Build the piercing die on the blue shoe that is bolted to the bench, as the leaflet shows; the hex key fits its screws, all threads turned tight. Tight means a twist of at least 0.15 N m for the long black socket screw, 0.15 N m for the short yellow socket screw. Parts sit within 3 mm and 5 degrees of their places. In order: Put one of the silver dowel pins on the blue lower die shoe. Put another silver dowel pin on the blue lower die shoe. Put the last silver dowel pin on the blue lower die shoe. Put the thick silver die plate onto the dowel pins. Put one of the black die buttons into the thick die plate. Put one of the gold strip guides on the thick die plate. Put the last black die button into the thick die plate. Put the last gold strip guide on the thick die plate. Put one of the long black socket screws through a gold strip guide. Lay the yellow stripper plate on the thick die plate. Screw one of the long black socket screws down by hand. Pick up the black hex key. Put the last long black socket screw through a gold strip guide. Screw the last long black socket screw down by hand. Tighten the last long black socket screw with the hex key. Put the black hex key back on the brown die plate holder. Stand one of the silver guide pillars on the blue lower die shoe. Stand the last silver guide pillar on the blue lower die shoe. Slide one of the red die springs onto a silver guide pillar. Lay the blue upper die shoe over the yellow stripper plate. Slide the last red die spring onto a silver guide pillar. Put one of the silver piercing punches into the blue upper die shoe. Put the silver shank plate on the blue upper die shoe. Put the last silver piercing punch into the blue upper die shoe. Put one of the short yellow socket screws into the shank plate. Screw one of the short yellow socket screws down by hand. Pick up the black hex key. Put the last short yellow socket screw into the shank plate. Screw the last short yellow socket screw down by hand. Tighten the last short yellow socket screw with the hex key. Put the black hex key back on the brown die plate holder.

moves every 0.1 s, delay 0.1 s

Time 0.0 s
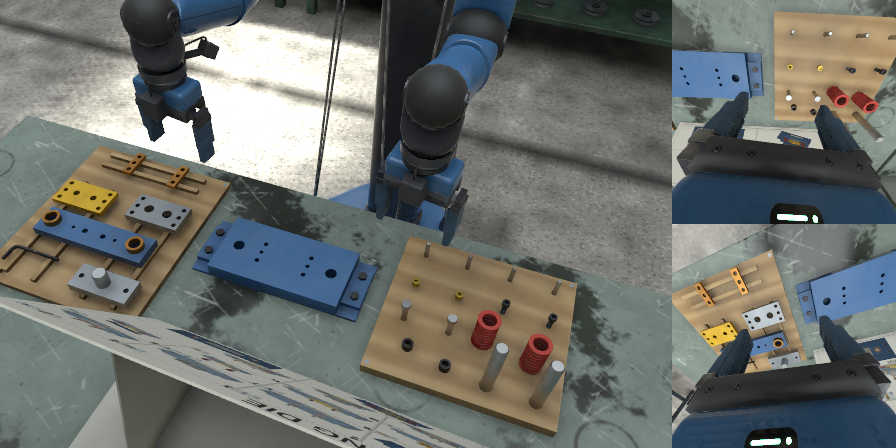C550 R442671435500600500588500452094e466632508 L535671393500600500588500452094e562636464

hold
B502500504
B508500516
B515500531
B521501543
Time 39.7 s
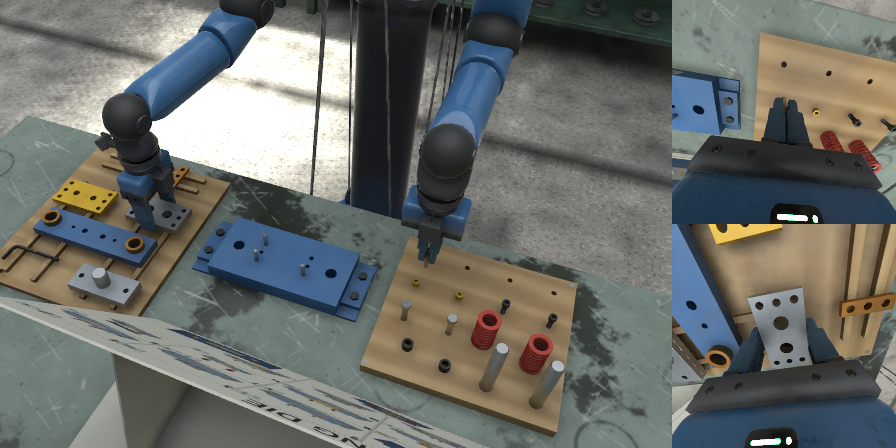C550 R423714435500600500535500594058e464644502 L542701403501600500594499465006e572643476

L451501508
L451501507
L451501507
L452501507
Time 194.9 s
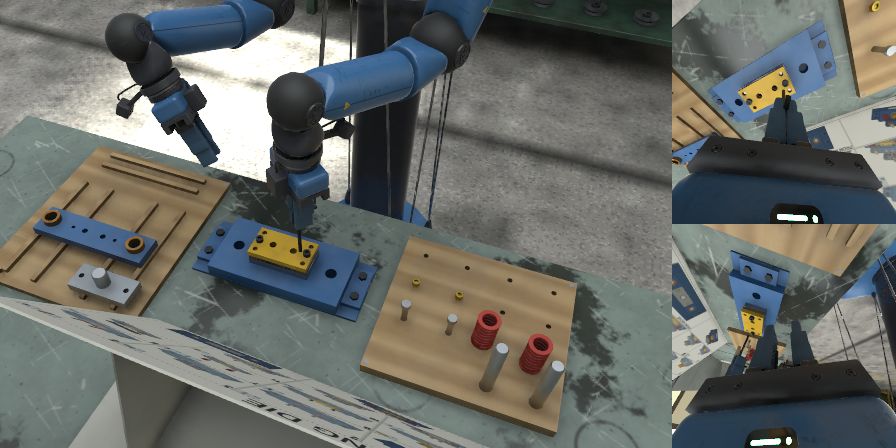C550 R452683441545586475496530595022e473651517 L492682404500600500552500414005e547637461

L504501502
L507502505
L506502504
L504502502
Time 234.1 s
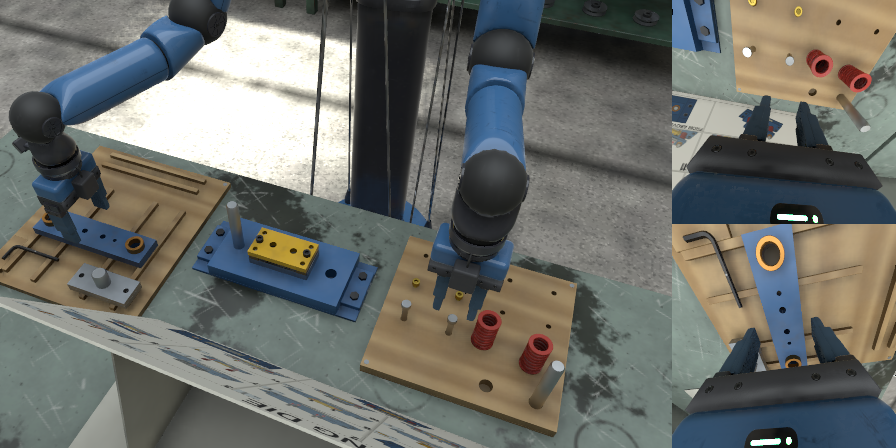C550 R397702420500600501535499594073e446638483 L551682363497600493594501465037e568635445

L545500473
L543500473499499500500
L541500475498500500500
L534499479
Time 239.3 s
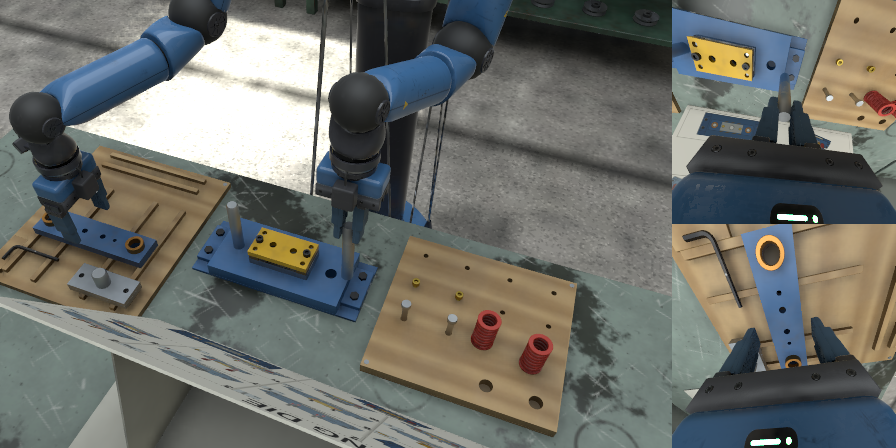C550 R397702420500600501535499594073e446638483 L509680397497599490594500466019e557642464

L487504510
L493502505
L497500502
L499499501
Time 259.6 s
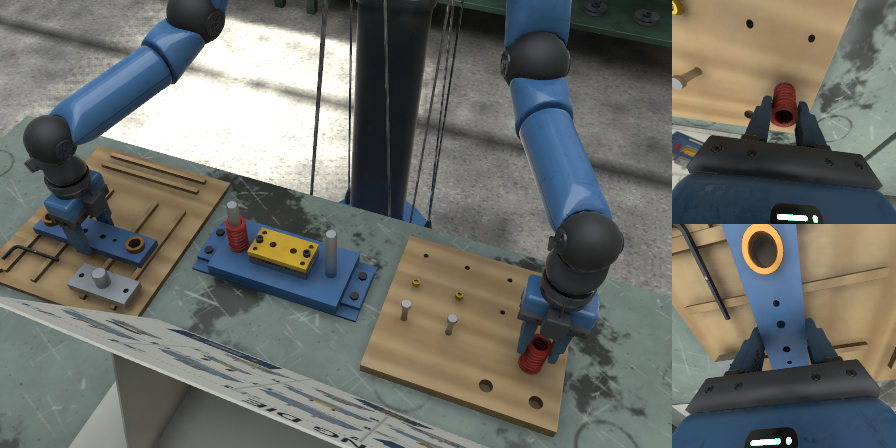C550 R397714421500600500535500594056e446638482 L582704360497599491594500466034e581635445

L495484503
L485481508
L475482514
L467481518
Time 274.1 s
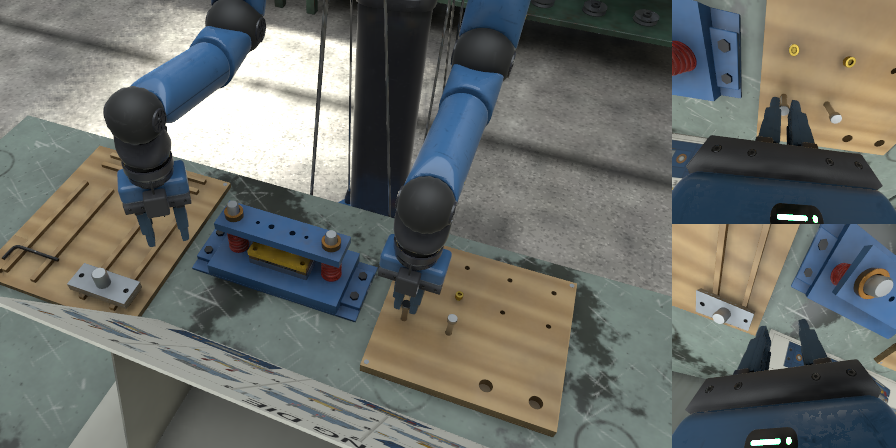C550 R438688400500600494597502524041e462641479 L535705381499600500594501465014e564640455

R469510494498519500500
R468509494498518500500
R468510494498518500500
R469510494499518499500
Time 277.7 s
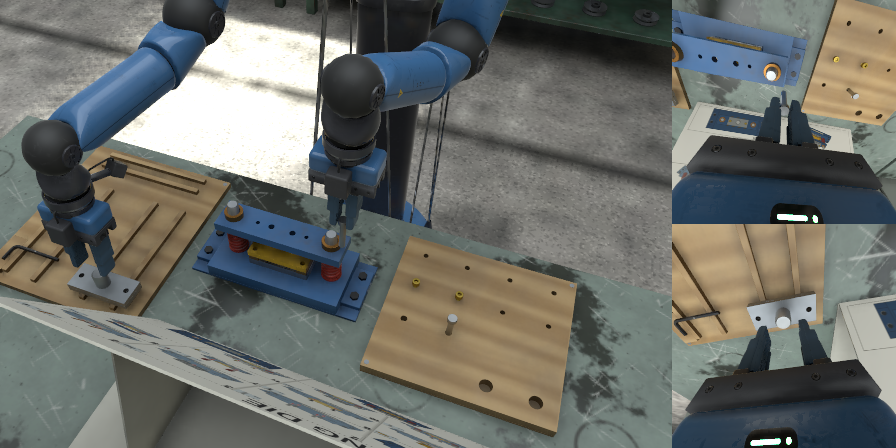C550 R408698393497599490594499465041e448631469 L507669395497600496594501465014e552638458

L457505525503500498500
L459508523503500498500
L464509520502500499500
L474510515
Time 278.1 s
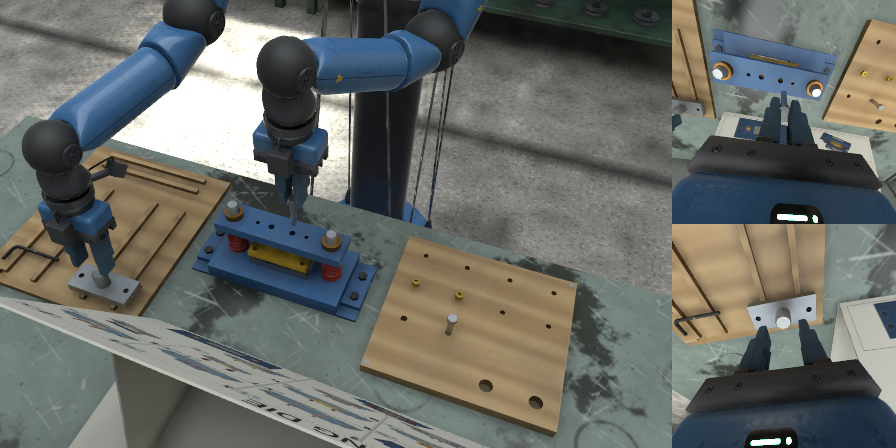C550 R408698394497599490594499465041e448631469 L487671406500600499594500465014e543635460

L485511510
L493509505
L498506501
L500504500
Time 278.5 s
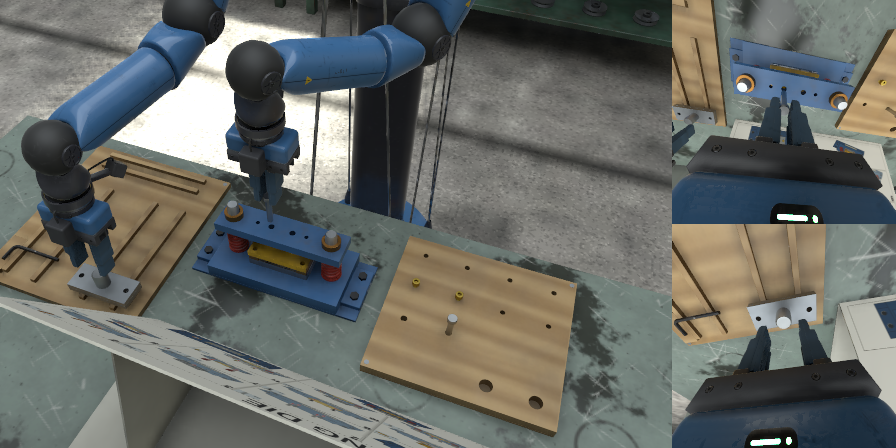C550 R408698394497599490594499465041e448631469 L479675411500600500594500465014e539634461

hold
hold
hold
hold
hold
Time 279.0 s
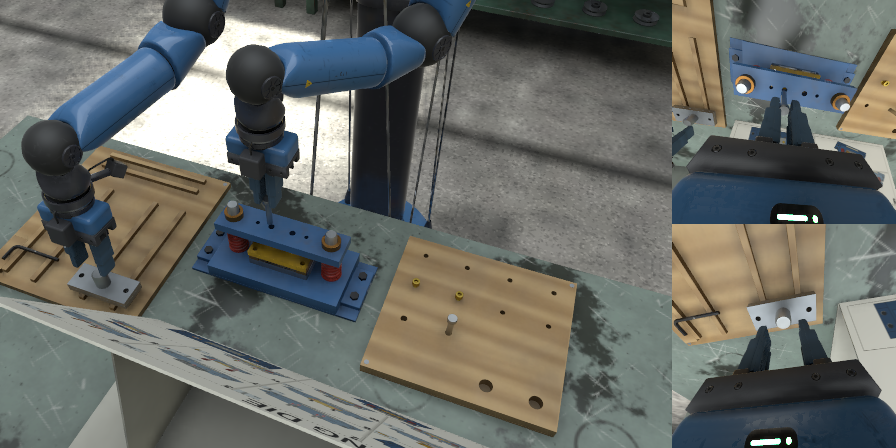C550 R408698394497599490594499465041e448631469 L479676411499600500594500465014e539634461

hold
L501501500
L501503501
L502505502
L501505502
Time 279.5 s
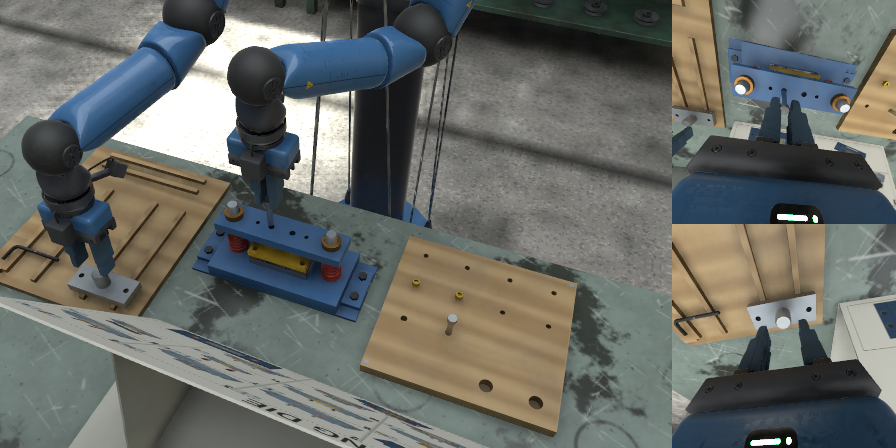C550 R408698393497599490594499465041e448631469 L479677411499600500594500465014e539634461

L501505501
L500505500
L500505500
L500505500
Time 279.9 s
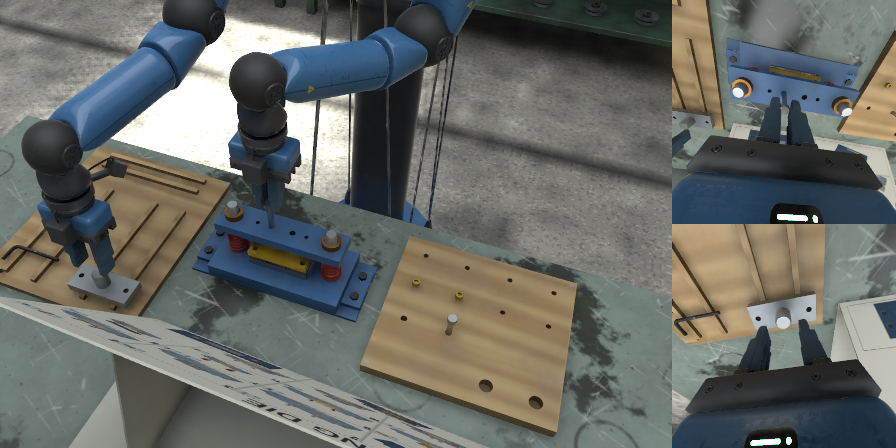C550 R408698394497599490594499465041e448631469 L480680411499600500594500465014e540634462

L500505500
L501505500
L501505500
L500505500
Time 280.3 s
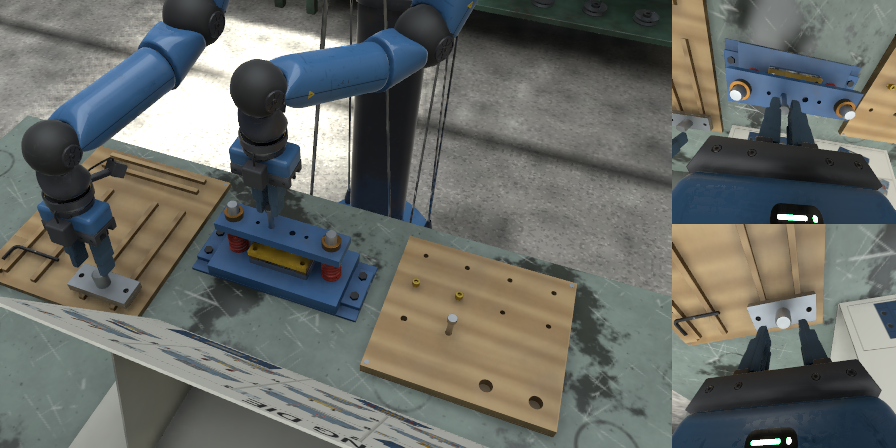C550 R408698394497599490594499465041e448631469 L480682411499600500594501465014e540635462

L500505500
L500505500
L500505500
L500505500
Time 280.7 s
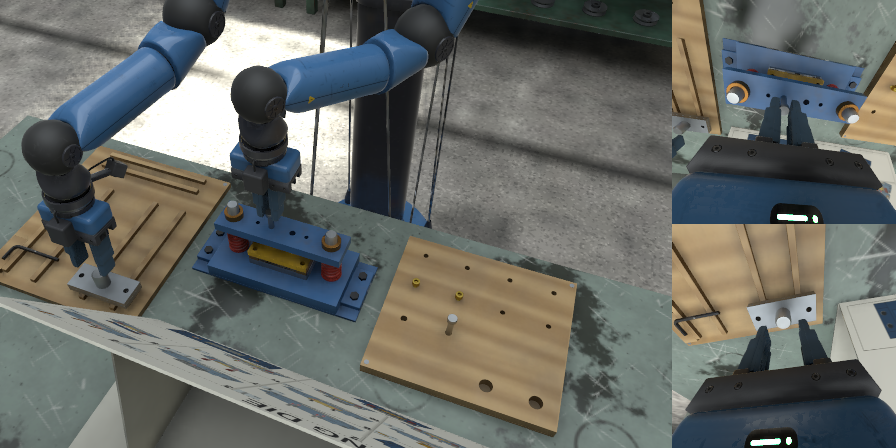C550 R408698394497599490594499465041e448631469 L479685411499600500594501465014e540635462

L501505500
L501505500
L501505500
L500505500
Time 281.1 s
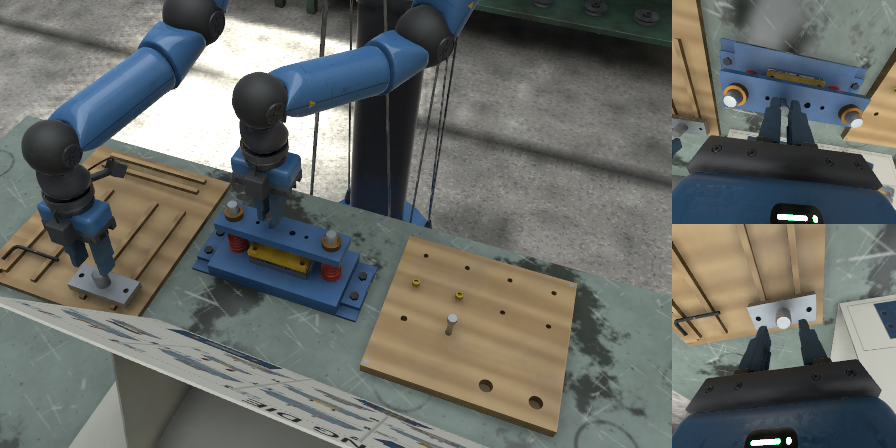C550 R408698394497599490594499465041e448631469 L480687411499600500594501465014e541635462

L500505500
L500505500
L501505500
L501505500
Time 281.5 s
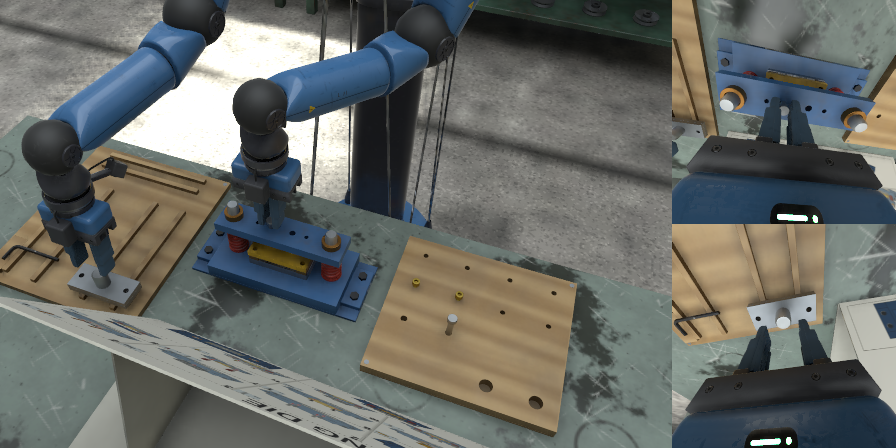C550 R408698394497599490594499465041e448631469 L479690411499600500594501465014e541635463

L501505500
L500505500
L501505500
hold
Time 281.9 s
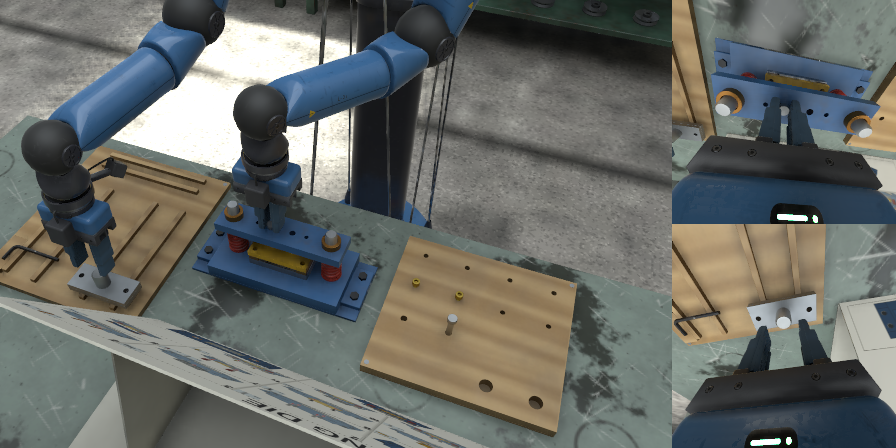C550 R408698394497599490594499465041e448631469 L479692411499600500594500465014e541635463

hold
hold
R500507499 L501500500500500500512
R500514500500499501500 L501499500
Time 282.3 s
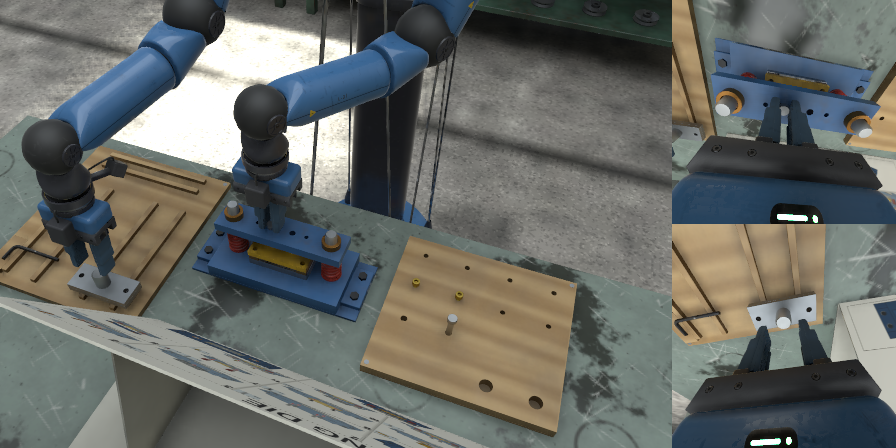C550 R408698394497599490594499465041e448631469 L479692411499600500594501465014e541635463

R500517501 L501498500
R501517500 L501496500
R500515500 L501488500
R500511500500500500460 L503480499500500500506
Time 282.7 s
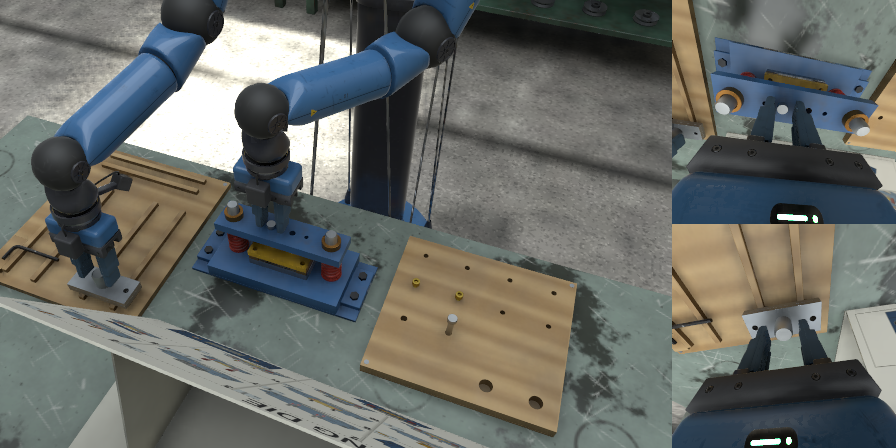C550 R409706393496599490594500466041e447630468 L480691411499600500594501465026e541635463

R500506501 L512481493
R500502500 L524486487
R500501500 L535488482
L543490479
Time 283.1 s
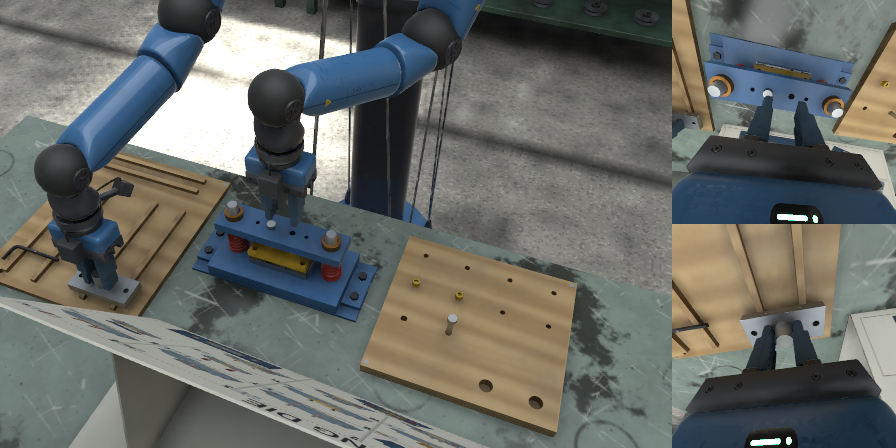C550 R408709394497599491594500466025e447629467 L487683407499600500594501465032e544636462

L546494476
L546498476500500499500
L546503476
L546508476
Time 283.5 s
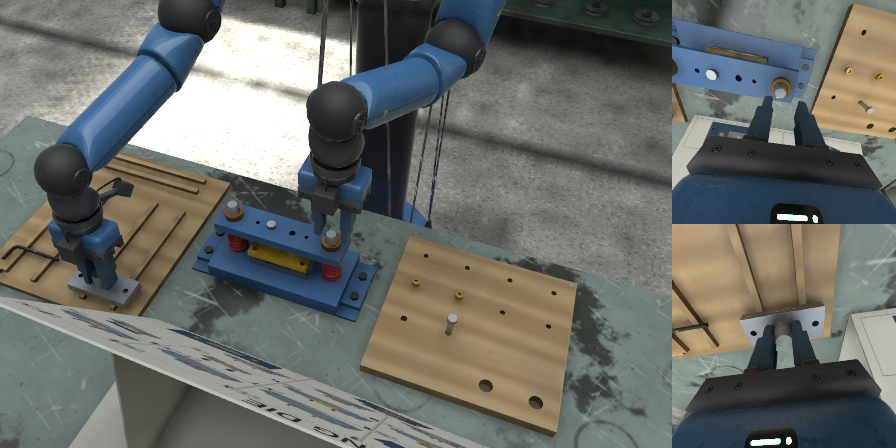C550 R408709394497599490594500466025e447629467 L508681396499600500594501465032e553639460

L545514477
L543518477500500499500
L543519478
L543520478
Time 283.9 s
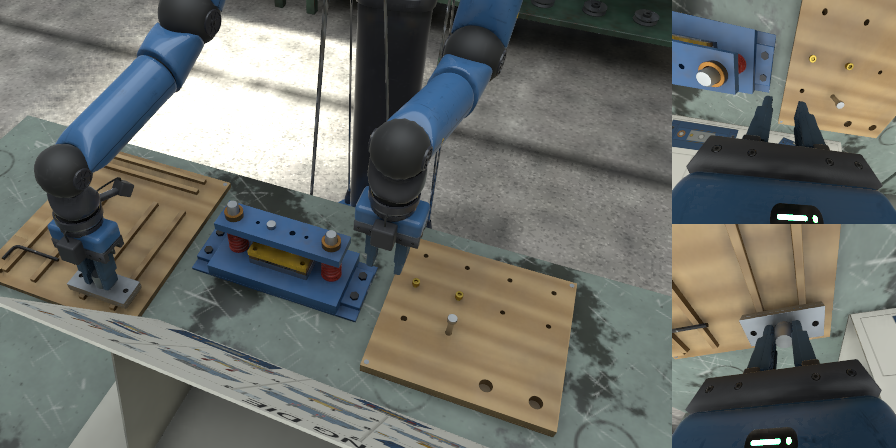C550 R408709394497599490594500466025e447629467 L528688386500600500594500465032e561640458

L541520479
L539518479
L533515483
L525511487
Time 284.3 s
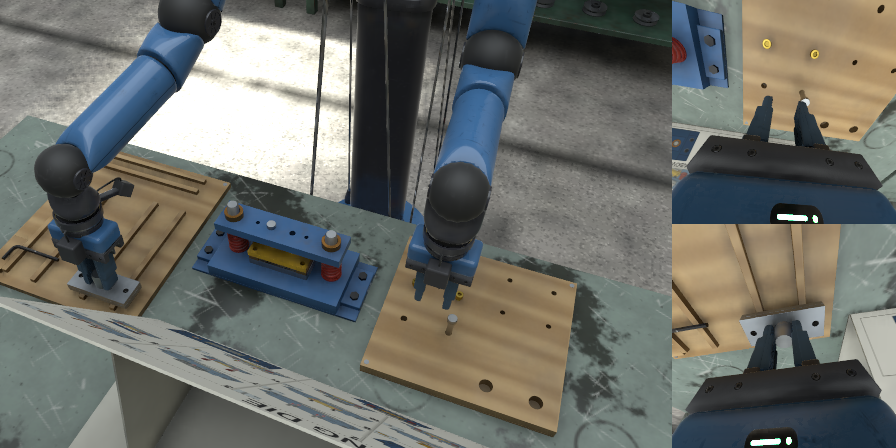C550 R408709394497599491594500466025e447629467 L546696377500600501594500465032e567640454

L515507492
L508504496
L504501498
L502500499
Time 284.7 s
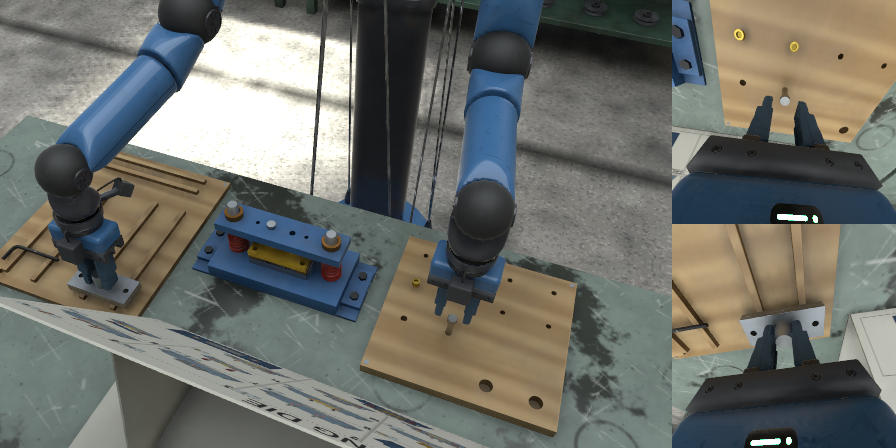C550 R408709394497599491594500466025e447629467 L552700374500600500594500465032e570639451

L501500500
hold
hold
L500505502
L500510503
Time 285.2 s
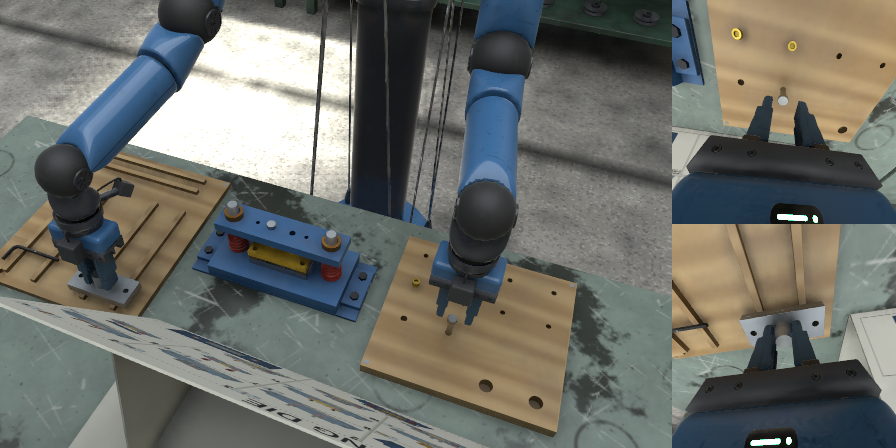C550 R408709394496599490594500466025e447629467 L552700374500600500594500465032e570639452

L500511502
L500509501
L500505501
hold
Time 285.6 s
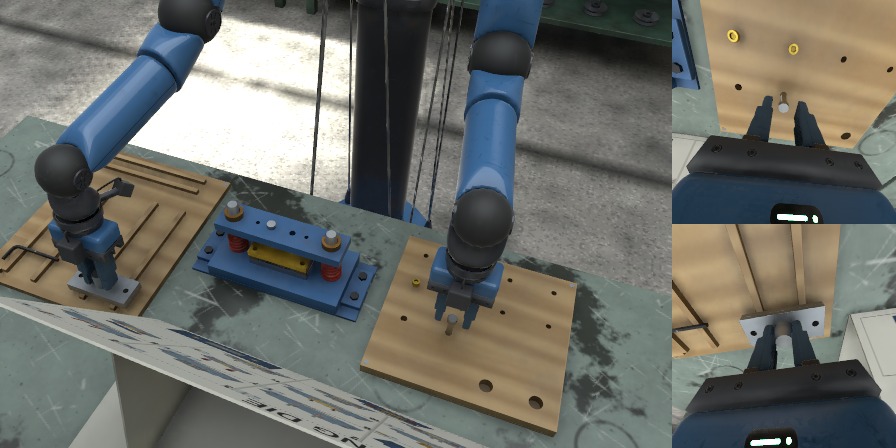C550 R408709394496599490594500466025e447629467 L552704374500600500594500465032e570639452

L500500500
L500500500500500500468
L500500500
hold
L500500500
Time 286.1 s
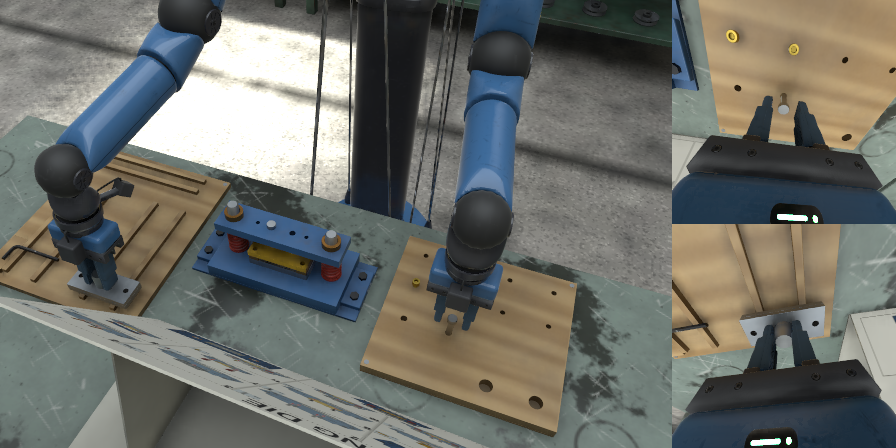C550 R408709394496599490594500466025e447629467 L552705374500600500594500465027e570639452

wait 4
L500501500
hold
hold
L500489501
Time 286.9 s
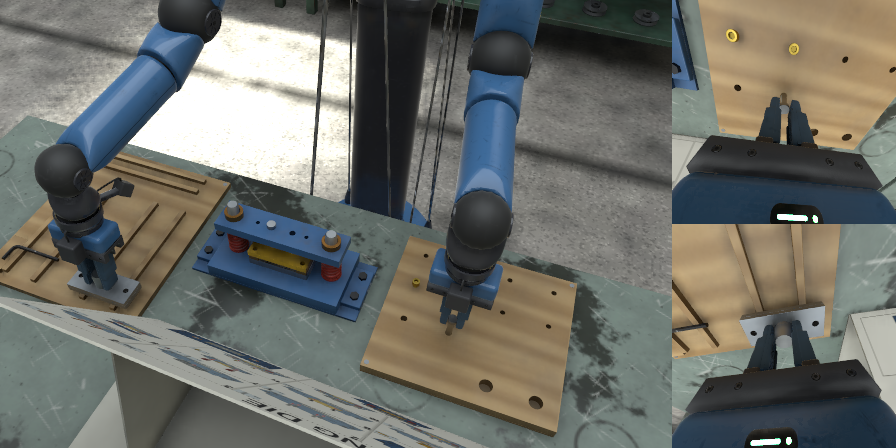C550 R408709394496599490594500466025e447629467 L552705374500600500594500465014e570639452

L499477501
L494471503
L487470508
L476471514
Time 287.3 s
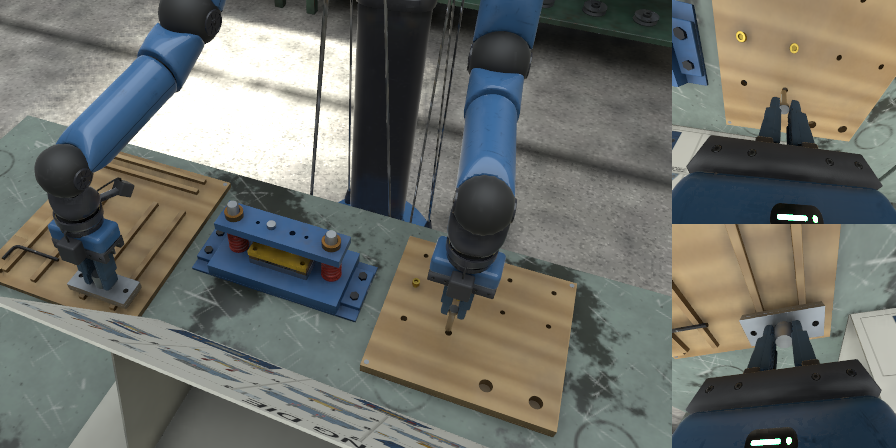C550 R408709394496599490594500466025e447629467 L550695375500600500594500465014e569640453

L466473518
L460474520
L458474521
L459474522
